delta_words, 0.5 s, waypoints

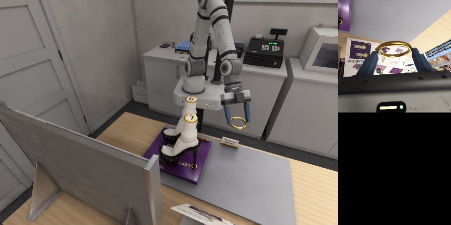R 283 470 574, 12 79 -60, 99 -5 14, 70. Base. Camera 702, -1 59 81, 100 2 0

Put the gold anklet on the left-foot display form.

R left 169 up 111 near 54 tipnear 2 cw 31 tipleft 4 close 10 B500500500
